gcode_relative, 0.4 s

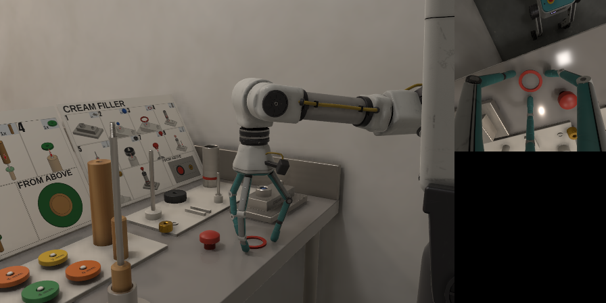R 410 -290 12, 0 -1 -100, 74 67 -1, 74, tips 0 -43 199, 38 22 199, -37 21 199. Base. Camera 1 391 371, 56 -80 -22, -82 -57 0

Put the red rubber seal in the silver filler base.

G91 G1 X0.0 Y0.0 Z0.0 A0.0 B0.0 C0.0 S43.7
M100 (thumb) 0.0 16.4 0.1
M100 (index) -13.0 -7.8 0.0
M100 (middle) 12.6 -7.7 -0.1
